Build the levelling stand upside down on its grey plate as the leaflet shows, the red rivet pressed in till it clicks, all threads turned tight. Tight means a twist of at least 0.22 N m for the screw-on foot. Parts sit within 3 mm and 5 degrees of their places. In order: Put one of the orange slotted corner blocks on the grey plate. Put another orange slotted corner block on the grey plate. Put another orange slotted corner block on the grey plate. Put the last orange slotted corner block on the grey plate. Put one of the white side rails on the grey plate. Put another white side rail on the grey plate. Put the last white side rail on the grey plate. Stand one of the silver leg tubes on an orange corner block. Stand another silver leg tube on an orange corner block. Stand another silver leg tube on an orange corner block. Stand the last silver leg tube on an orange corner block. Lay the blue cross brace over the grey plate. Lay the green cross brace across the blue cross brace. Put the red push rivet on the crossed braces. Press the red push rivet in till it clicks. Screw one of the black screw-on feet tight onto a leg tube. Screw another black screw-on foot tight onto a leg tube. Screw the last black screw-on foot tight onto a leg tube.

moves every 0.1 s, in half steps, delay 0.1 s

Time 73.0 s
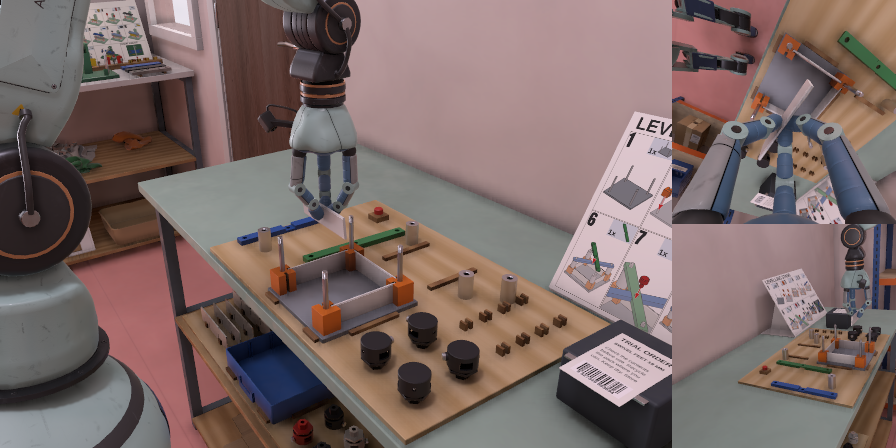C524 R489586447498600498584503553002t500489647i507505646m494505646e445463407

R481594498497500503500
R496580499497500503500
R500556500
R501530498
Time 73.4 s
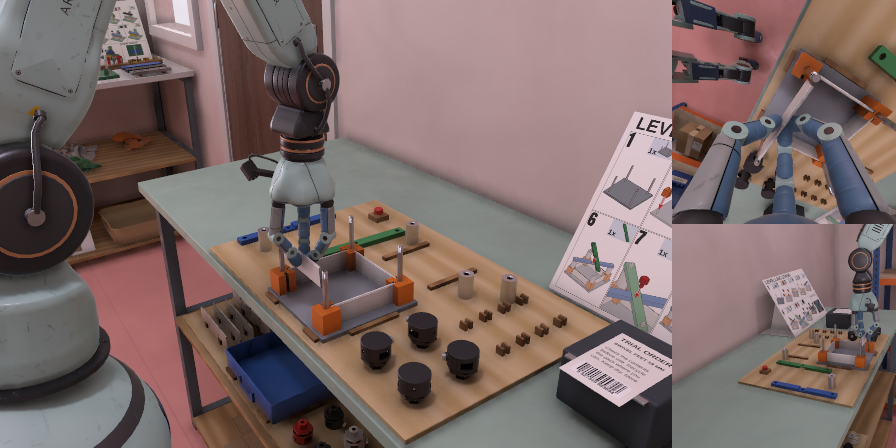C524 R485604446495600496585506553002t500489647i507505646m494505646e455470416

hold
hold
hold
R498500499494498501500t500508496i492495496m506495497
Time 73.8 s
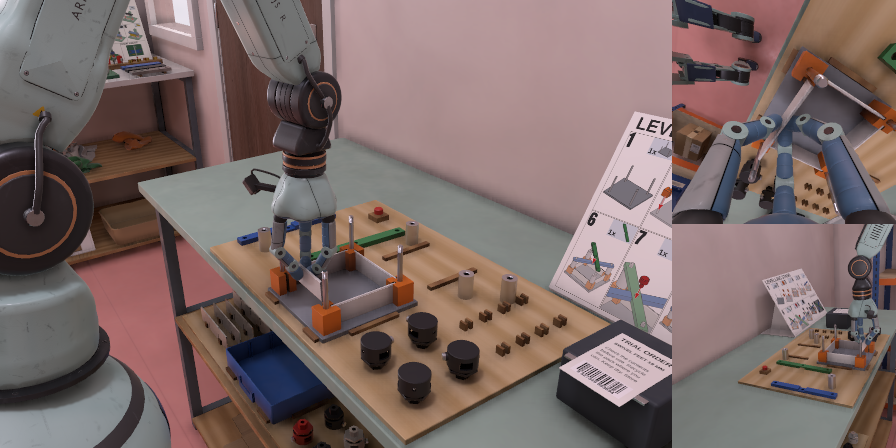C524 R485606446495600497585506553002t500489647i507505646m494505646e455470417

R498502499489496501500
R499506502
R500508503
R499506502
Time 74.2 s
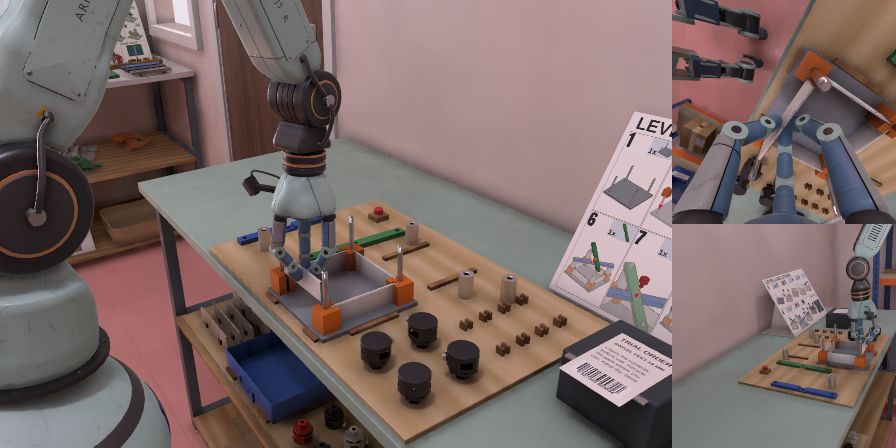C524 R485607446495600492584509554002t500489647i506505646m494505647e456471419

R499504502
R499504502502500501500
R500504500503500503500
R503506497505500504500
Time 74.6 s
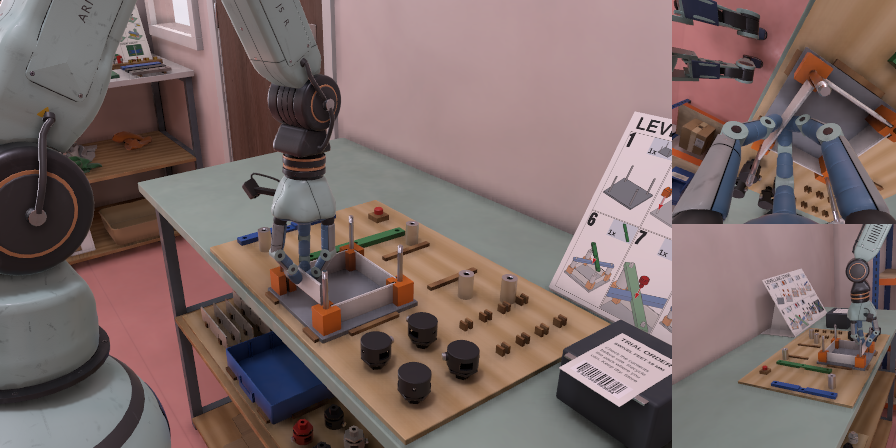C524 R485608446494600492584509554002t500489647i506505646m494505647e457472419

R503508497
R501506498503500500500
hold
hold
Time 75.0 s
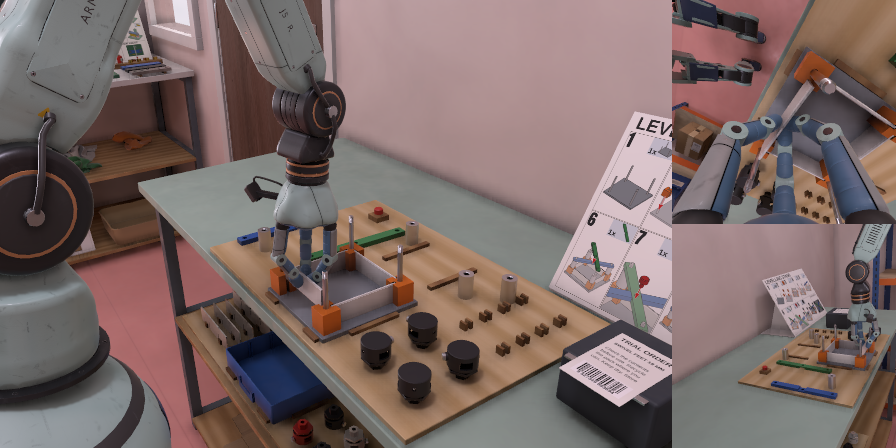C524 R485610446493600495584508554002t500489647i506505646m494505647e458472419

R500516500
R500532500500498500500
R502530501
R502520501
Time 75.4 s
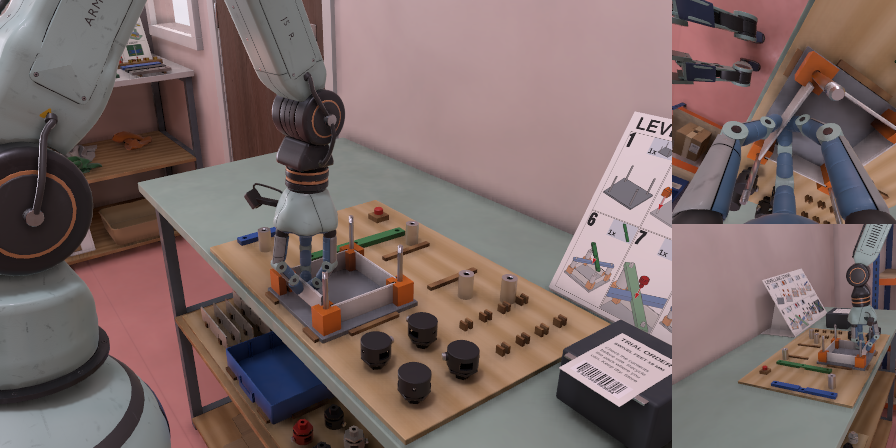C524 R485614446493600495583509555002t500489647i506505646m494505647e461475422

R500510500
hold
hold
Rt500504498i497497498m503497498
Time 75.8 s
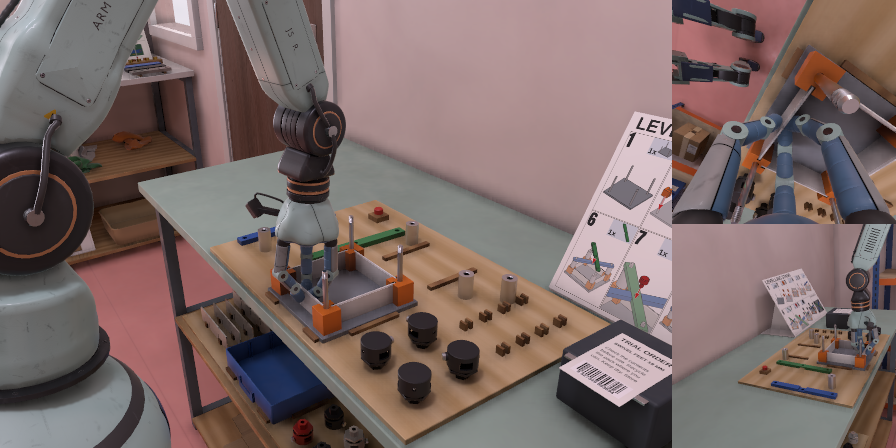C524 R485616446493600495583508555002t500489647i506505646m494505647e462476423

R500498500t500499500i499500500m501500500
Rt500498500i502501500m498501500
R500496500t500496500i504502500m496502500
R500486500t500490499i509505499m489506499
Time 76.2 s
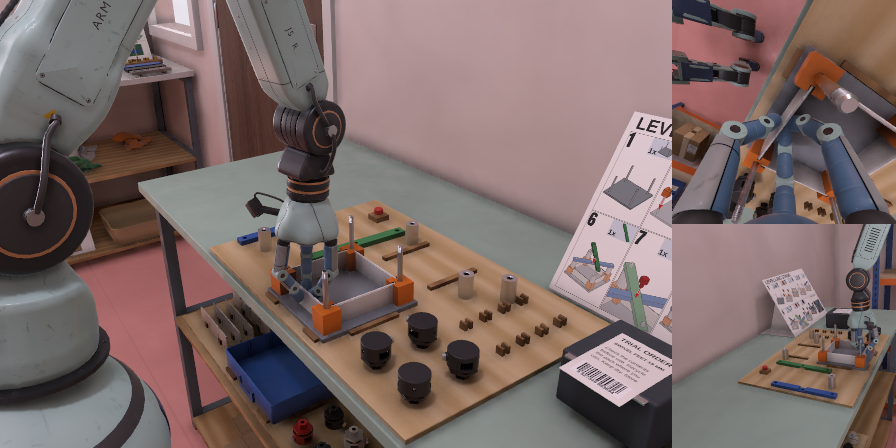C524 R485616446493600495583508555005t500487647i508506646m493506647e461476422

R500470500t500481499i517509500m481510499
R502444501t500485500i516508501
R505422507t500491500m489505500
R518416522t500498500
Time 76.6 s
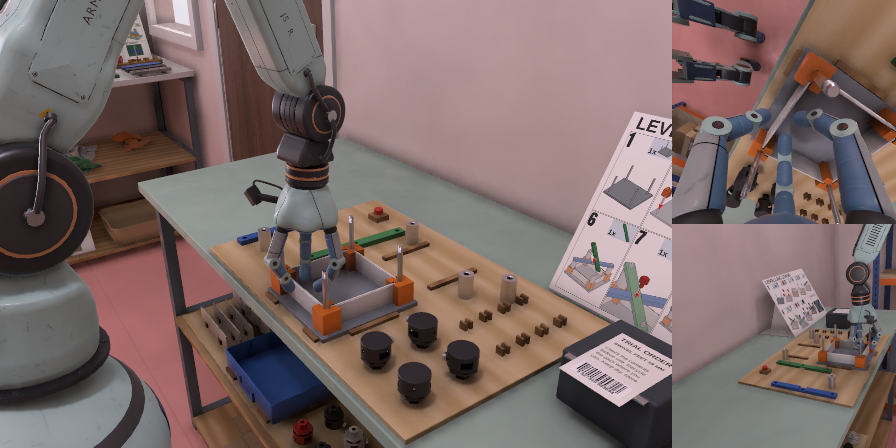C524 R486606446494600495583508555040t500470647i522514646m477514646e455470416

R533426539500500500500
R549452557501500498500
R560480569
R563498574501500498500
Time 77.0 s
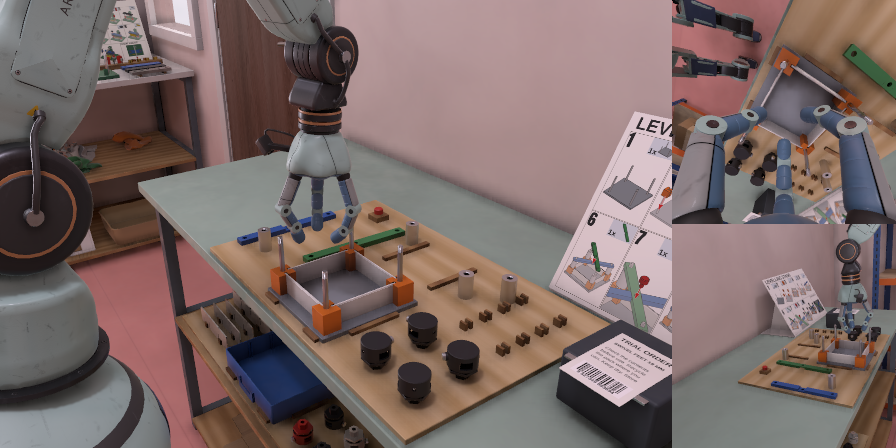C524 R494592456495600496583507555044t500470647i525515647m475515646e455470417

R565508576503500497500
R563512574
R565512576503500497500
R566512577504500495500
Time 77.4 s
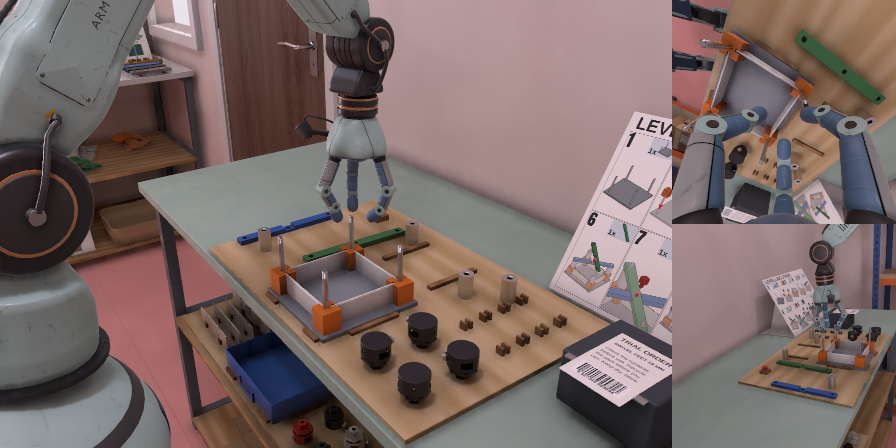C524 R506593470495600496583506555044t500470647i526515647m475515646e462477425

R565512576
R565514576504500495500
R565520573
R558538565504500495500
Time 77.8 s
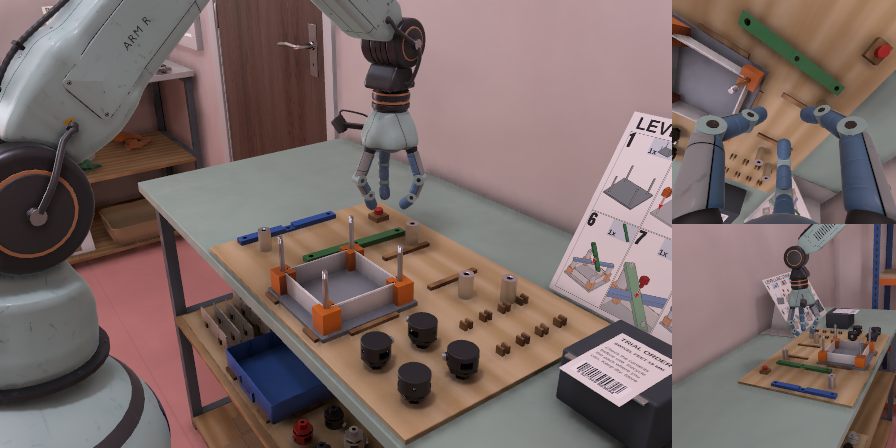C524 R520596487497600498583503555044t500470647i526515647m475515646e471490434

R549554557
R529554537
R513544516505500497500
R503526503
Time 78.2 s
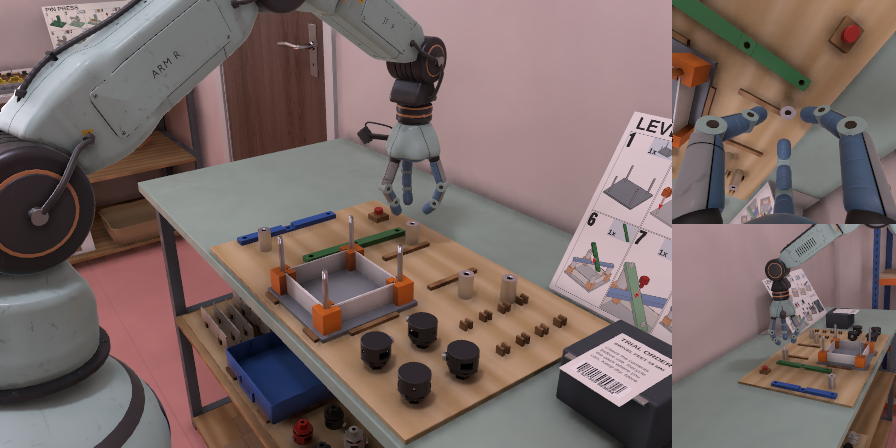C524 R531607500499600499584501555044t500470647i526515647m475515646e478507443

hold
hold
hold
R500510500t500505500i495497500m504498500
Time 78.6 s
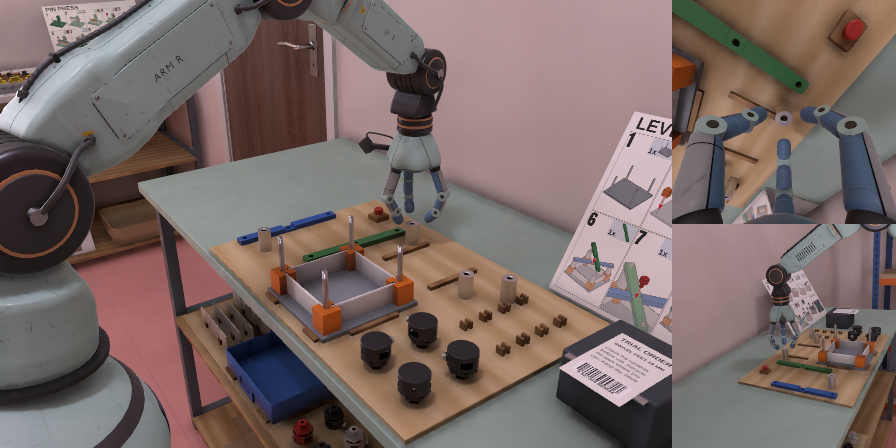C524 R531609500500600501584499555044t500470647i526515647m475515646e478507443

R500518500498498499500
R500522500t500505500
R500524500500500500500t500505500i495497499m504498500
R500518500t500505500i495497499m504498500
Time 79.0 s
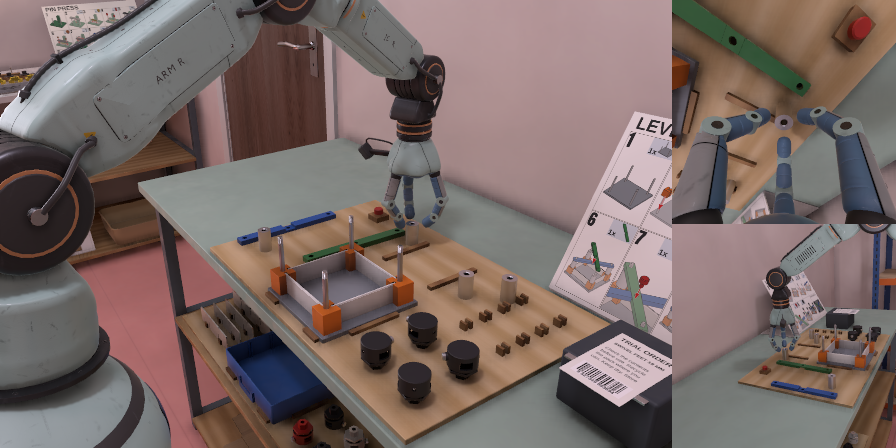C524 R531612500501600500583499556035t500474647i521513647m478513646e479508444

R500512500t500505500i495497500
Rt500505500m504498500
Rt500505500i496498500m504498500
Rt500505500i496497500m504498500
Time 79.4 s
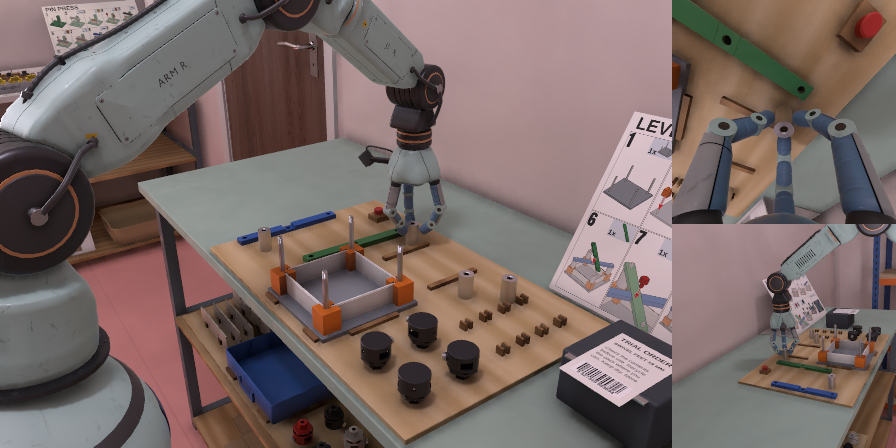C524 R531615500501600500583499555023t500481647i516510647m482511646e479510444

Rt500505500i495497500m504497500
Rt500502499i498498499m501499499
Rt500505497i494496496m505496497
R500500500t500507496i491495494m508495495
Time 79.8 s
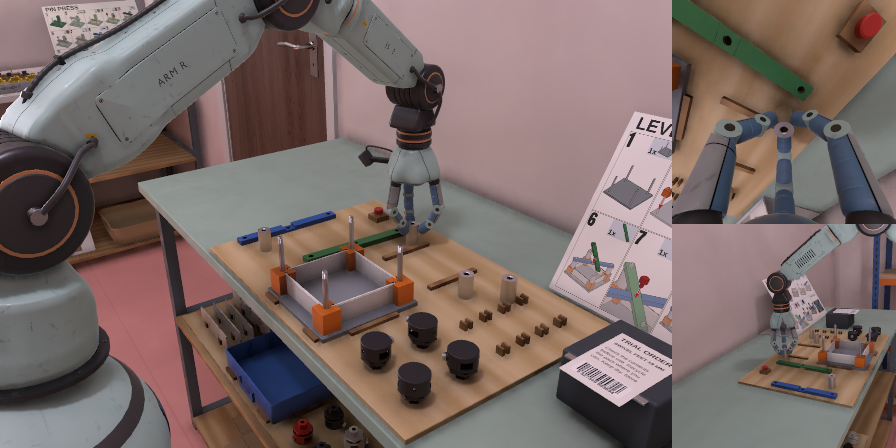C524 R531615500501600500583499555020t500483647i515509648m484510647e479510444

R500496500m508495496
R498484499t500505498i493496497m506496497
R494470495t500504498i495497498m505497498
R477456481
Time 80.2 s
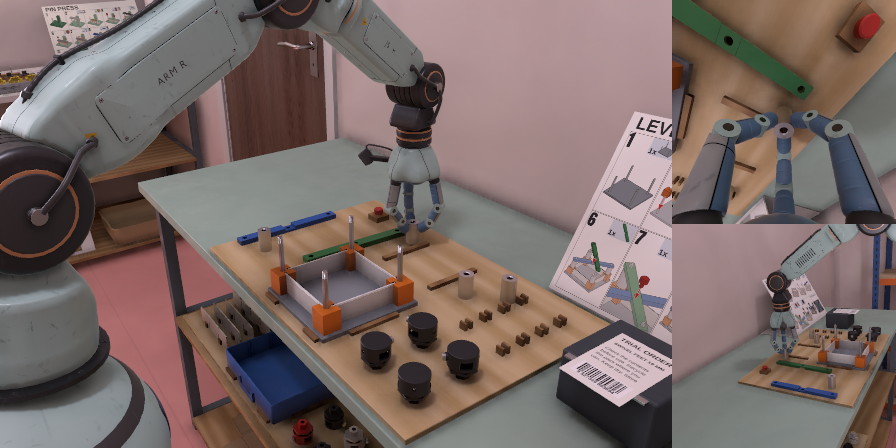C524 R531612500501600500583499555018t500483646i514509646m484509646e478507443

R458446466
R446440456i494496497
R441442452t500505498i493496497m506497498
R441442449t500506498i492495496m507496497
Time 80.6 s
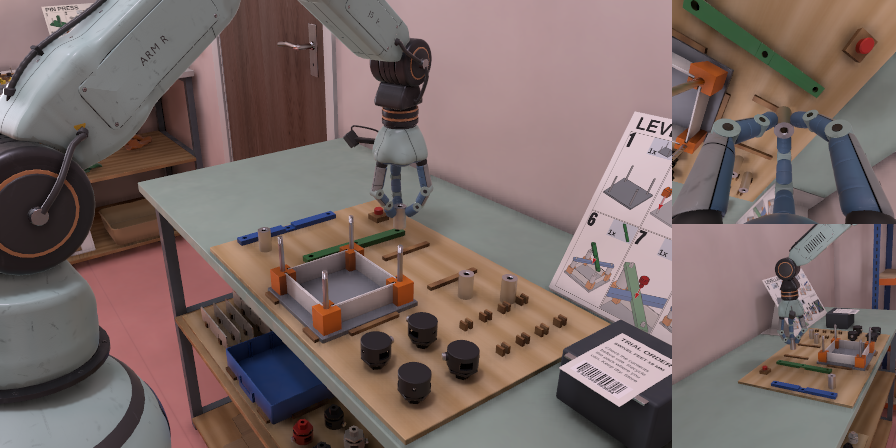C524 R521601492501600501583499556019t500483646i515509647m484509646e470490436

R441442449
R439444451
R439452451t500506497
R453480462
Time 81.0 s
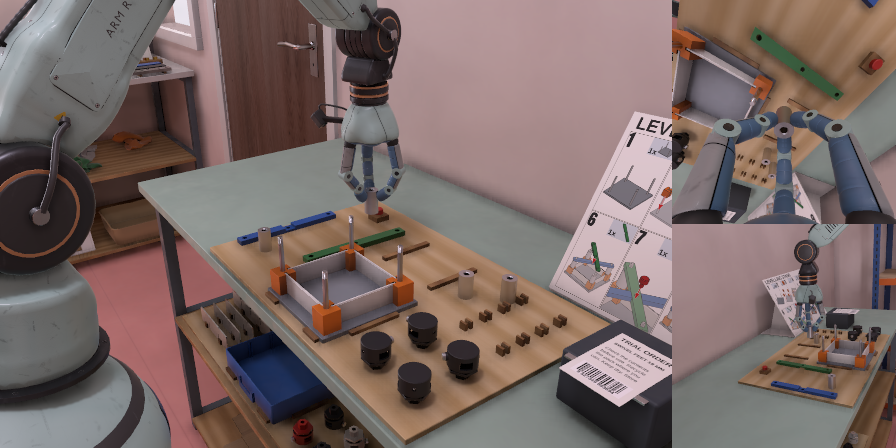C524 R508589481501600501583498555018t500483647i514508646m485509646e459476425

R474506479
R489512491t500505498i493496496m506496497
Rt500504499i494497497m504497498
hold
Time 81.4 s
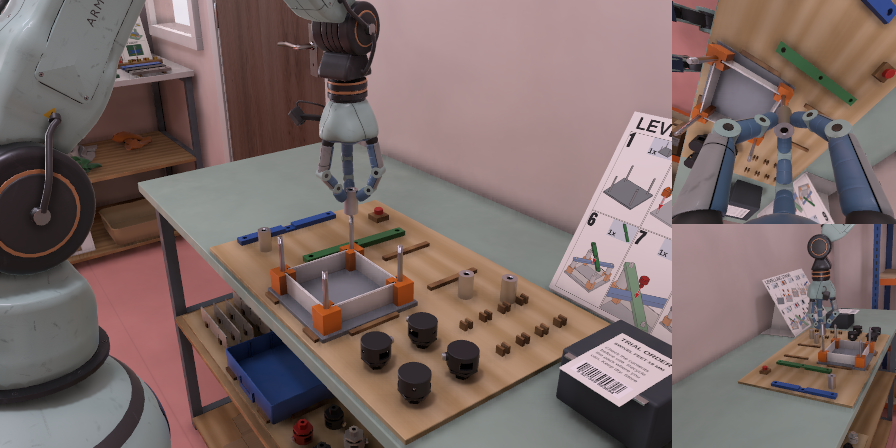C524 R503589476501600500583499556018t500483646i514508646m485510646e457474423

Rt500504498
hold
R502504501497500500500
R500506500
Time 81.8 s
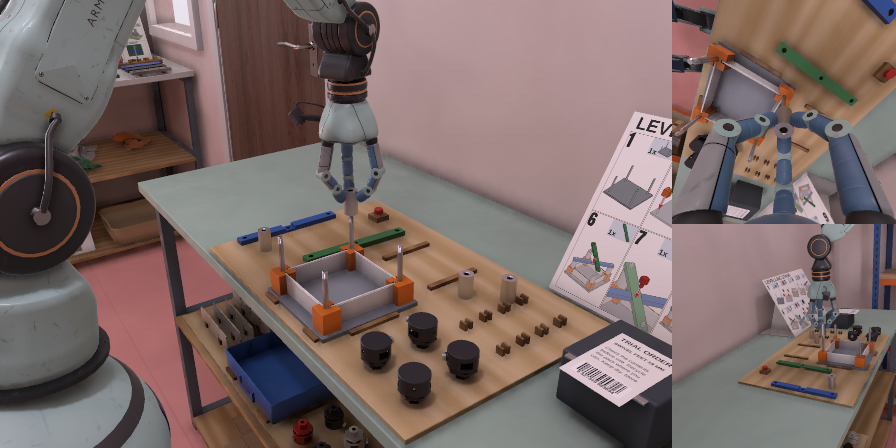C524 R503589476501600500583499555019t500483646i514509646m484509646e458475424

R500508500
R500508500
R500508500
R500506500
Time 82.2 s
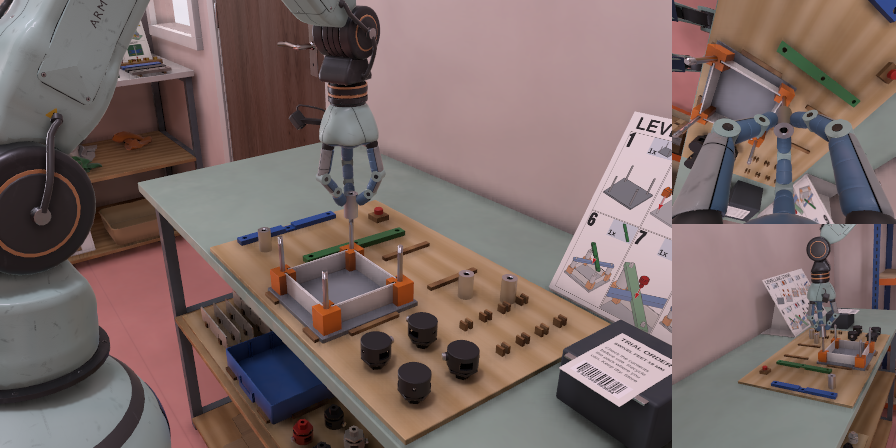C524 R503591476500600499583500555019t500483646i514509646m484509646e458475425

R500504500
hold
hold
R500522500
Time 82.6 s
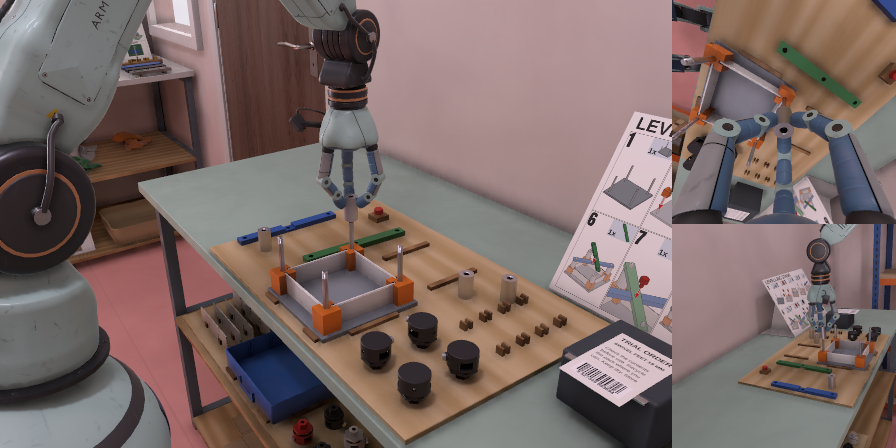C524 R503591476500600499583500555019t500483646i514509646m484509646e459476425

R500544500
R500552500
R501550498
R501538498
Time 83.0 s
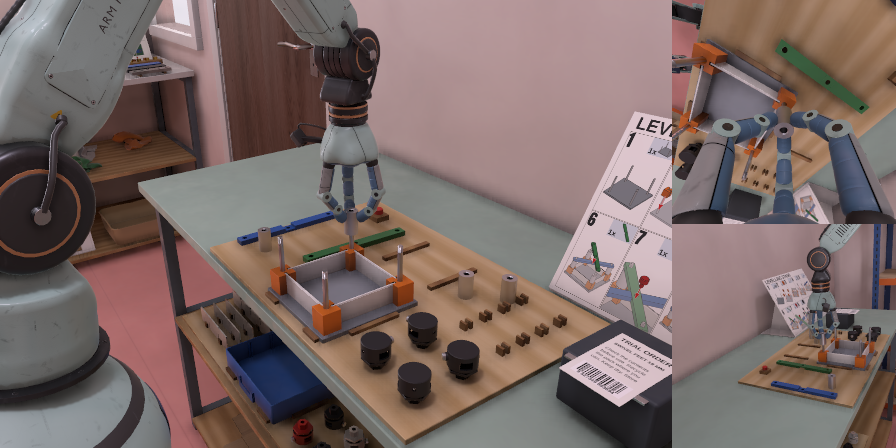C524 R503600476500600499583500555019t500483646i514509646m484509646e462480429

R500524500
R500510500
hold
hold
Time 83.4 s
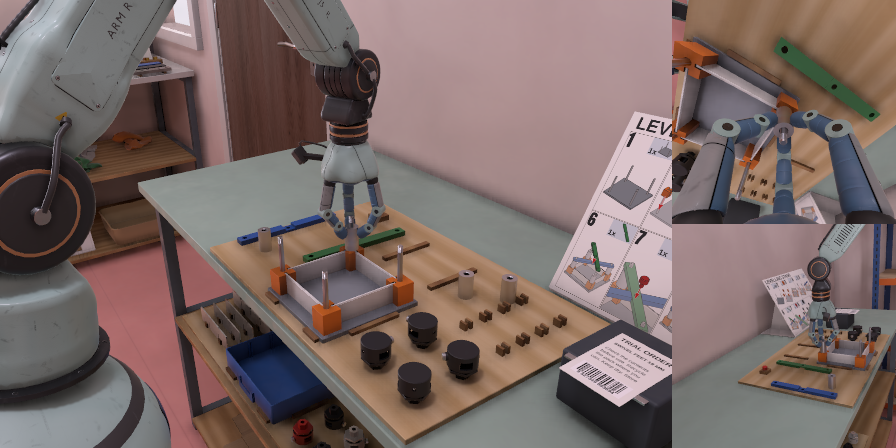C524 R503605476500600499583500555019t500483646i514508646m484509646e463481430

Rt500502499i497499499m502498499
R500498500t500499500i499500500m501500500
Rt500498500i502501500m498501500
R500498500t500496500i504502500m496502500
R500488500t500489500i510506500m490506500
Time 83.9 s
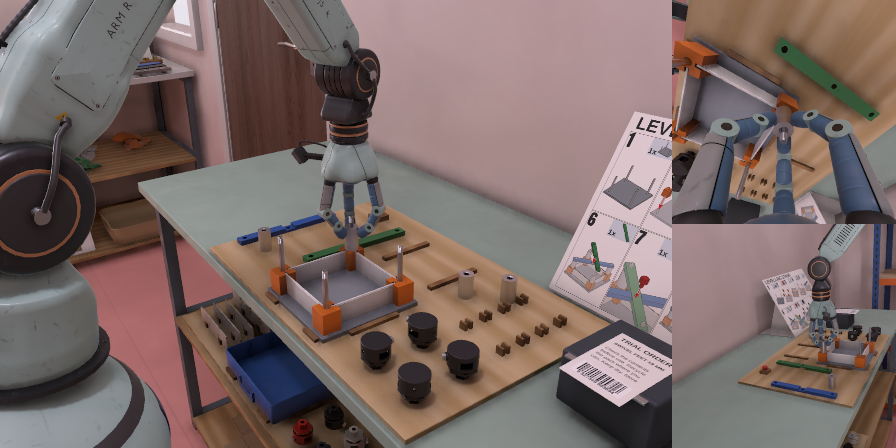C524 R503605476500600499583500555021t500481647i515509647m484510646e463481430

R497472500t500489500i511506500
R488450506i508505500
R475440515i504502500
R450458529
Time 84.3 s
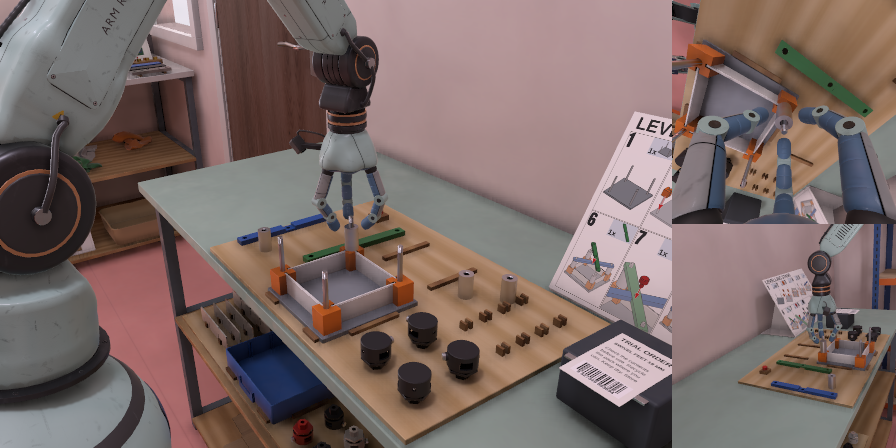C524 R501596477501600499583500555043t500470646i525515647m474515647e458476427

R429490540
R419512545
R421524544
R421530544
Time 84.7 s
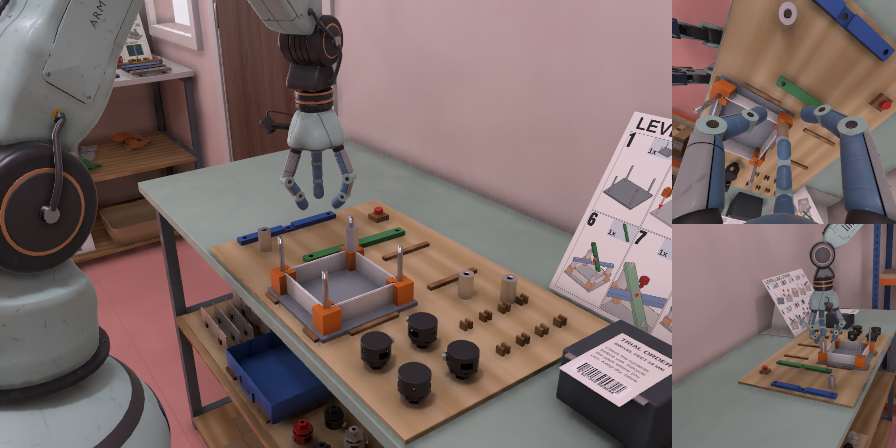C524 R486595486501600499583500555045t500470646i526515647m474515647e452476430

R421534544
R425538542502500501500
R434540537
R454540525
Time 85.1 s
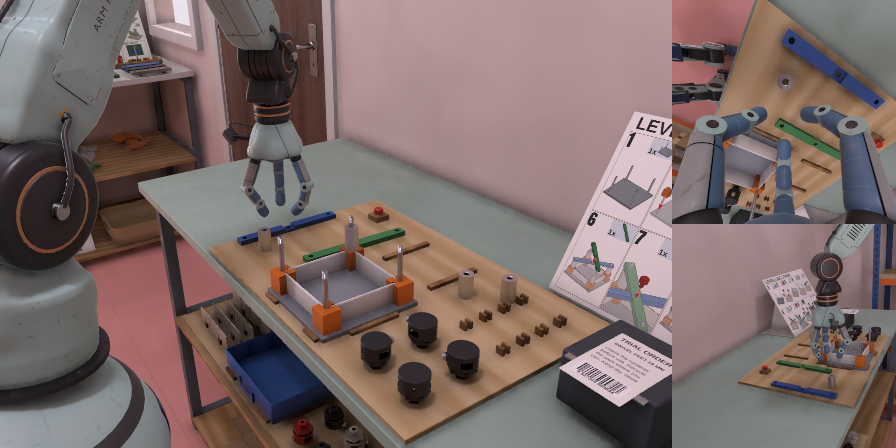C524 R469603495501600499583500555045t500470646i526515647m474515647e448480438

R477538512502500501500
R492522504
hold
hold
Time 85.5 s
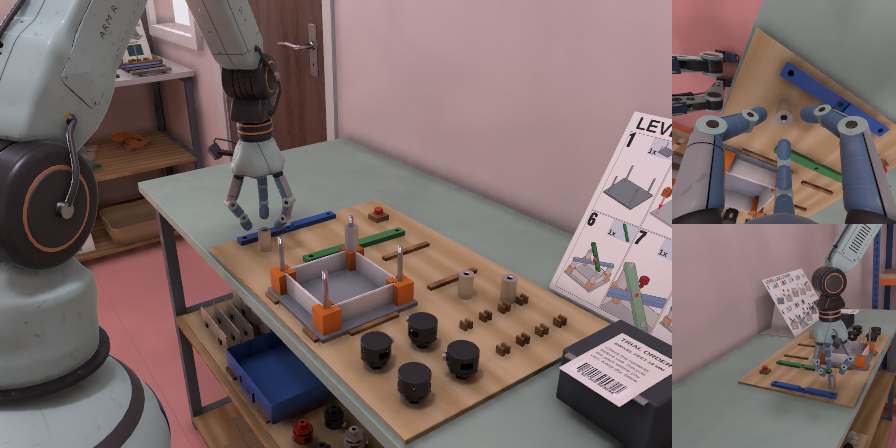C524 R464609498500600500583500555045t500470646i526515647m474515647e448483442

hold
R500510500t500505500i496498500m504497500
R500520500
R500524500i496498500
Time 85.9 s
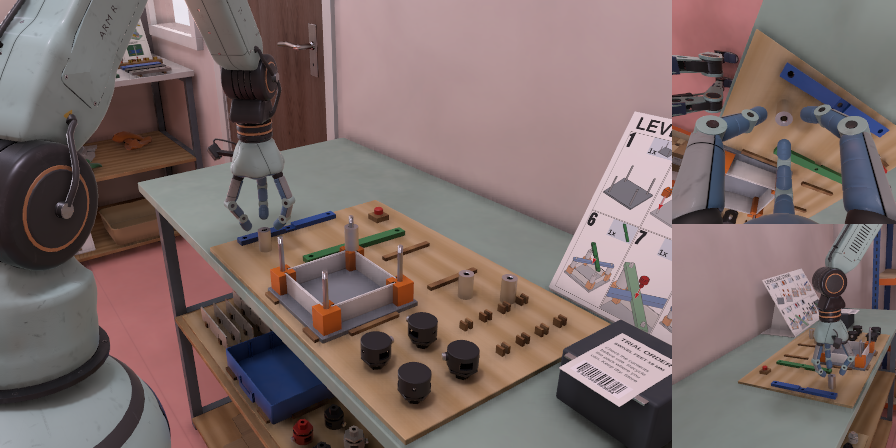C524 R464610498500600500583500555044t500470646i526515647m474515647e448483442

R500522500t500505500i496497500m504498500
R500516500t500505500i496497500m504498500
R500512500i496497500m504498500
Rt500505500i495498500m504498500
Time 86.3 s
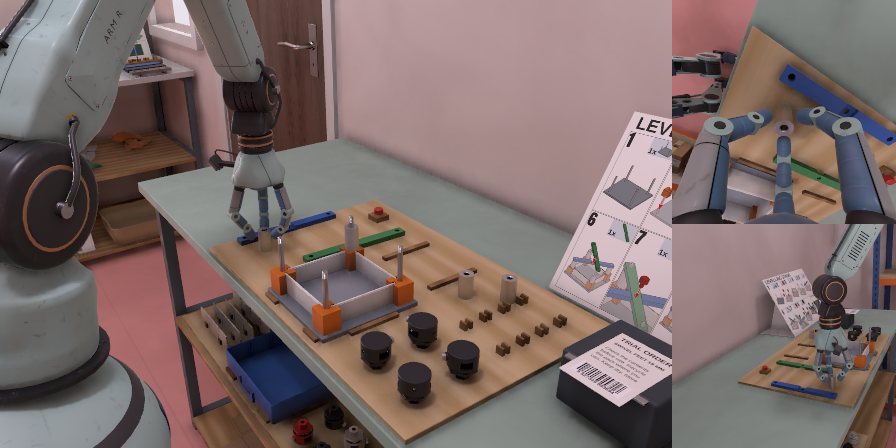C524 R464615498500600500583500555030t500478646i520511647m479512647e449486445

Rt500505500i495498500m504498500
Ri495498500m504498500
Rt500505500i495497500m504497500
Rt500501500i499499500m501499500
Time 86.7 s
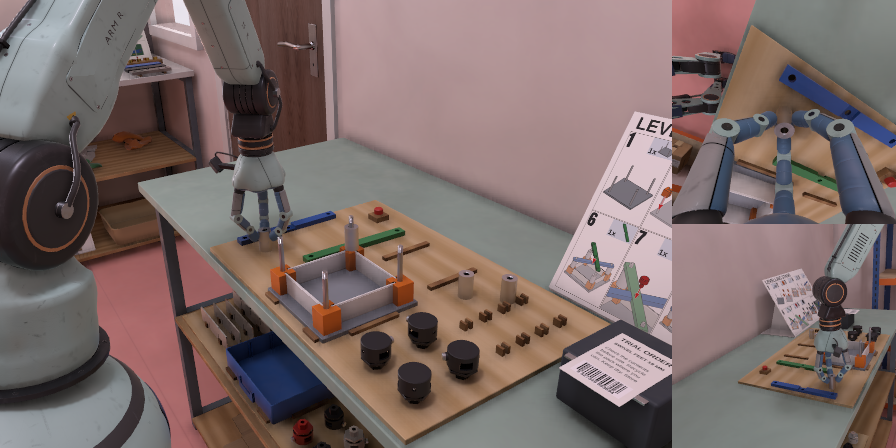C524 R464615498500600500583500555021t500482647i516509647m483510647e449486445

Rt500504498i495497497m505497497
Rt500507496i491495495m509495495
R501496498
R501482498t500506497
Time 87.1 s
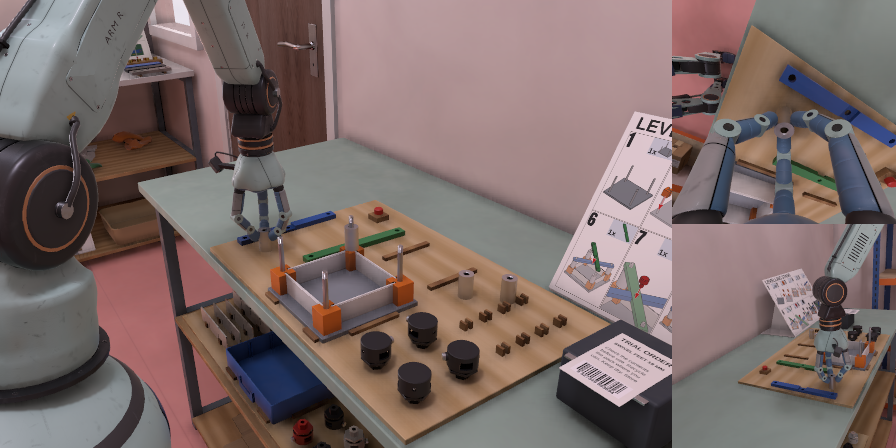C524 R464615498500600500583500555018t500484646i514509647m484509646e449486444

R502468491
R509454466
R517444441i493495496
R522440425
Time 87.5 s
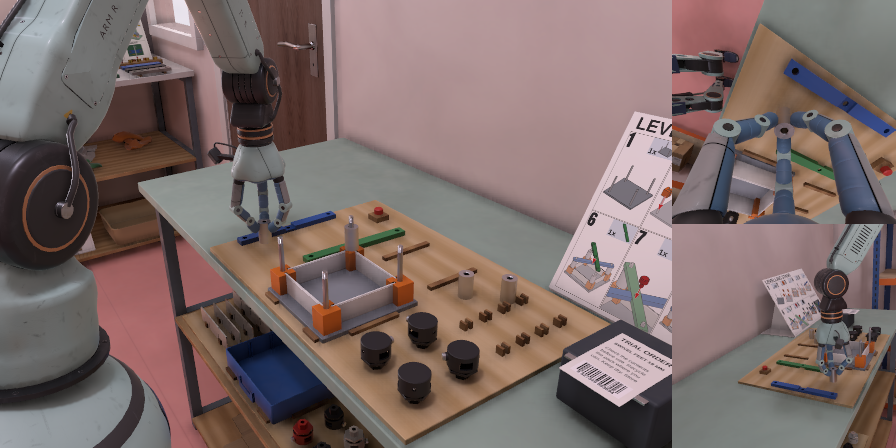C524 R465609494500600500583500555018t500484646i514509647m484509646e448481440

R523442421500500500500
R524444419
R524444419
R524446416
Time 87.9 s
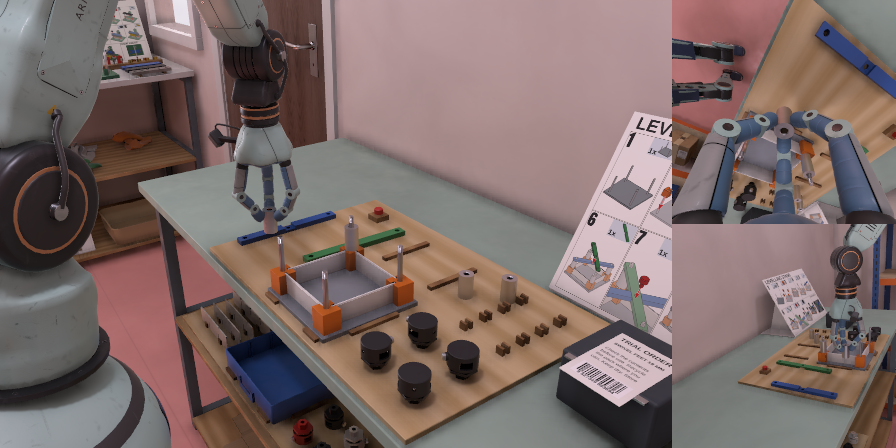C524 R470596477500600501583499556018t500483646i514508646m484509646e446470423

R521454420
R518480440
R512506463
R505514484
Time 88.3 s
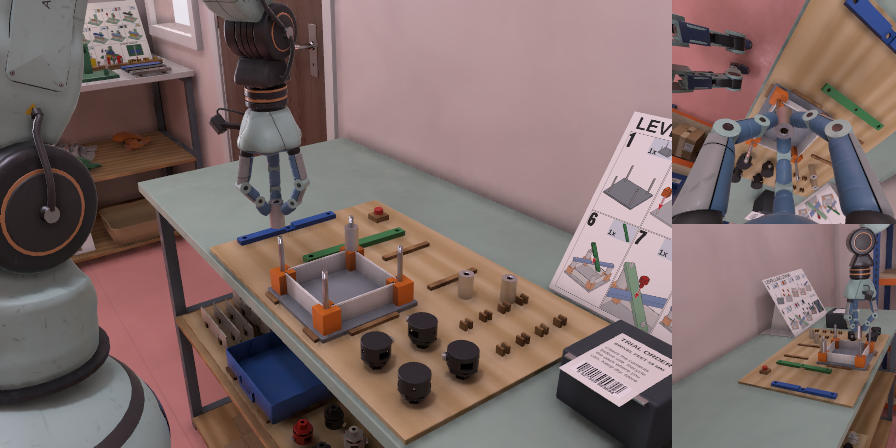C524 R475588460500600501583499556018t500483646i514508646m484509646e442463409

hold
R500500500
hold
hold
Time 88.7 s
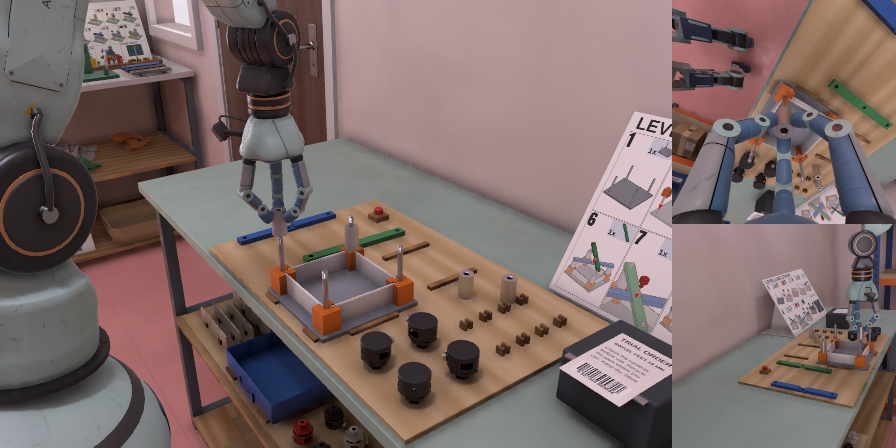C524 R475589459500600500583500556018t500483646i514508646m484509646e442463410

R500504500501500498500
R498506499503500497500
R497508500
R499508502
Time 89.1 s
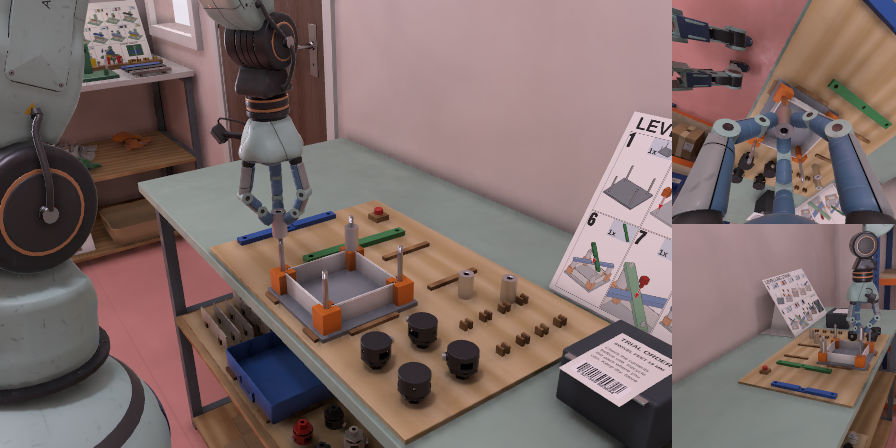C524 R475590459502600501583498555018t500483646i514508646m484509646e442463410

R500508500
R501506498
R500504500
hold
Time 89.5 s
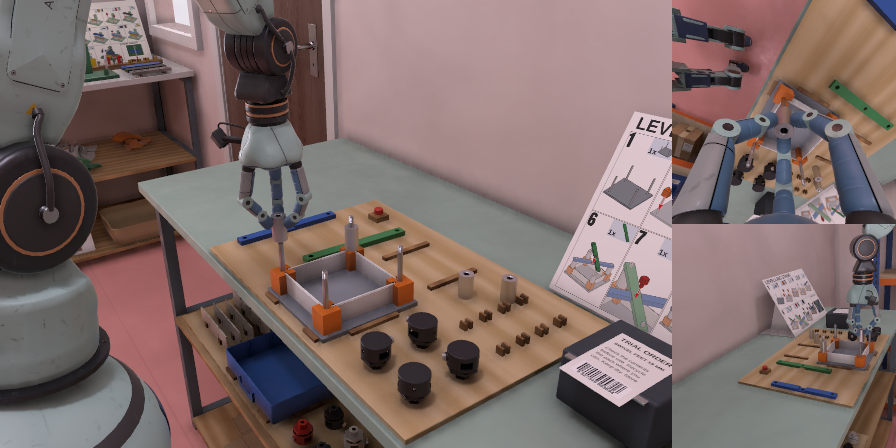C524 R475592459502600501583498555018t500483646i514508646m484509646e443464411

hold
hold
R500520500
R500542500
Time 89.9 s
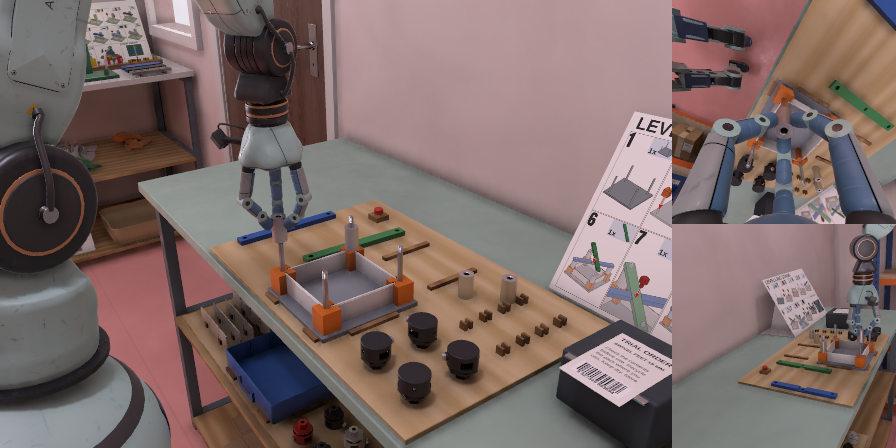C524 R475593459502600501583498556018t500483646i514508646m484509646e444464412

R500554500
R500552500
R500538500
R500522500
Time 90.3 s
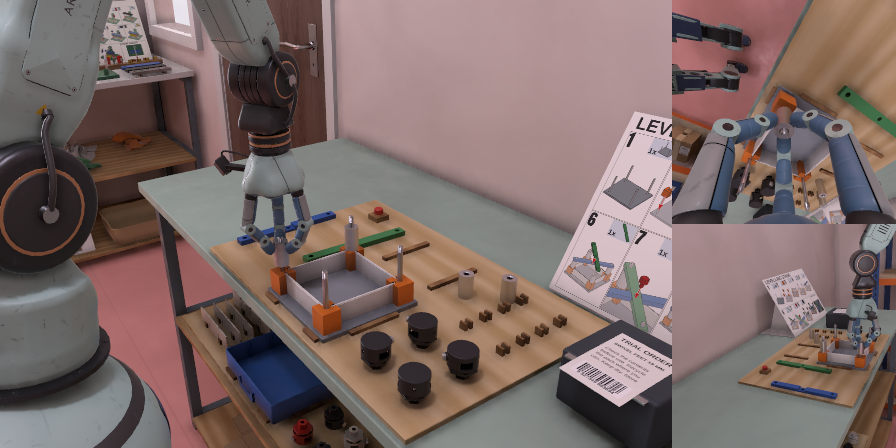C524 R475604459502600501583498556018t500483646i514508646m484509646e449469419

R500508500
R500502500
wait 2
Rt500503499i496498498m504498498
R500498500t500501500i499500500m501500500
Rt500498500i502501500m498501500
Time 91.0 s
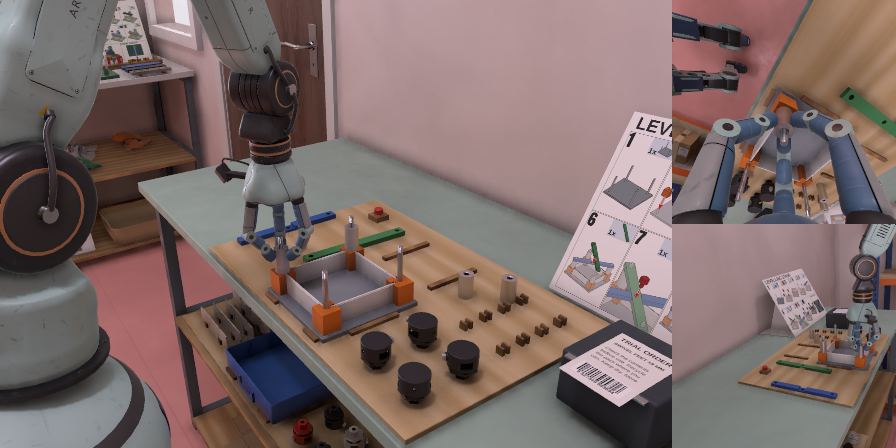C524 R475605459502600501583498556019t500483646i515509646m484509646e449469420

R500496500t500496500i504502500m496502500
R500484500t500489500i510505500m491505500
R503468500t500488500i511506500m490506500
R523448498t500491500i508505500m493504500
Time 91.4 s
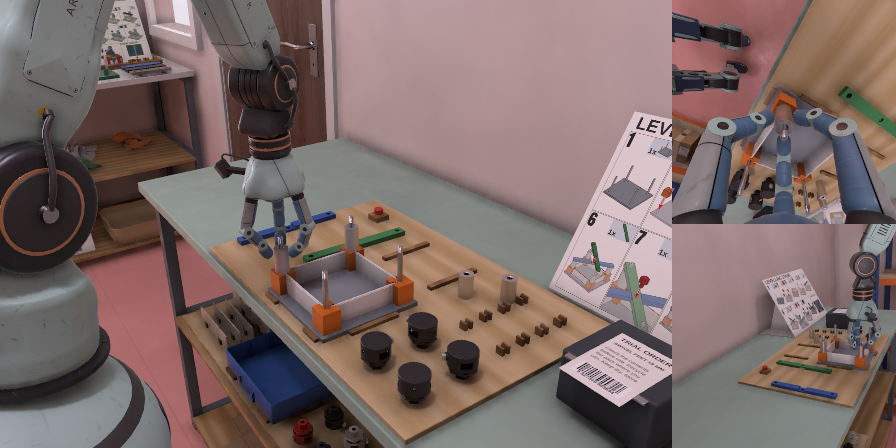C524 R475602459502600501583498556032t500476647i520512647m478512646e449468418

R548438495m497502500
R575456494i501501500
R596480493
R606496493
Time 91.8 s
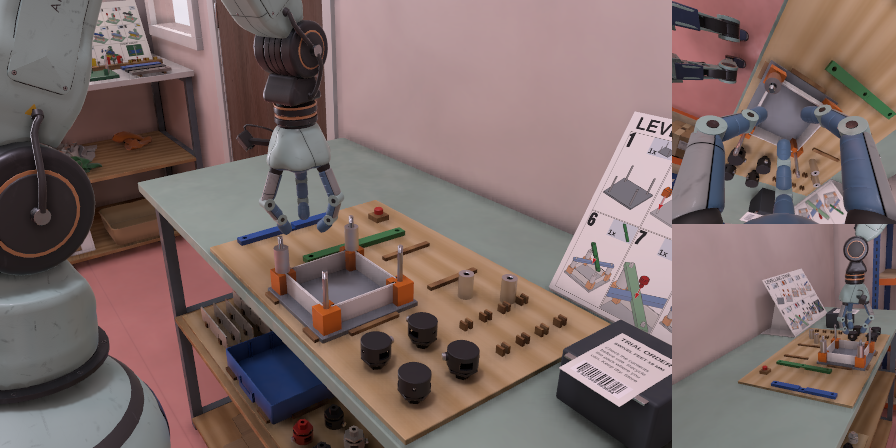C524 R488592458502600502583498556044t500470646i526515646m474515646e447466412

R608500490
R606500490
R608500490
R608502490498500499500
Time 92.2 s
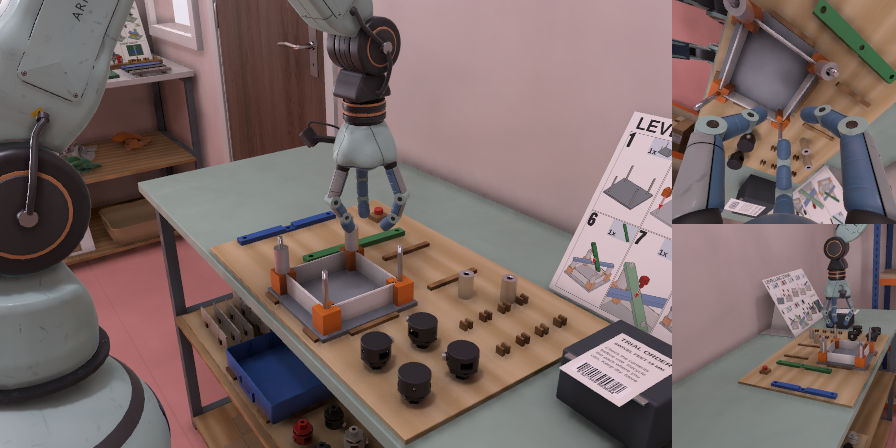C524 R514591456501600501583499556044t500470646i526515646m474515646e461473416

R606502490
R606510490500500500500
R599524492
R582550494
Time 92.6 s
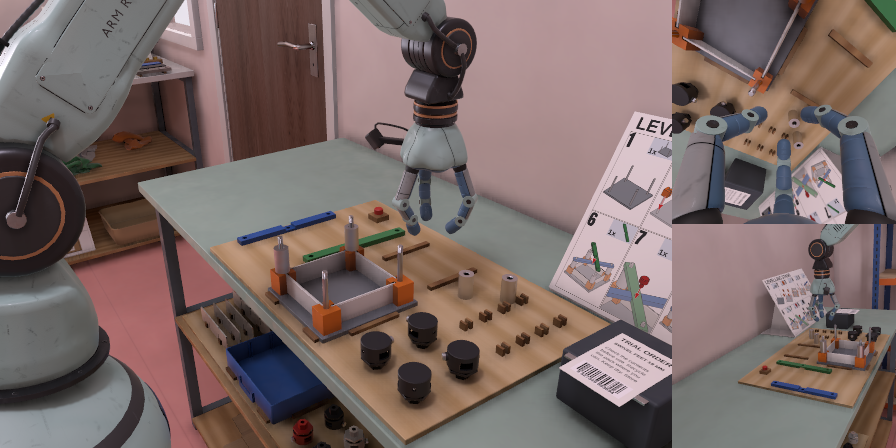C524 R537594454500600501583500556044t500470646i526515646m474515646e475482418

R562572494
R534572496
R513554500
R502530501
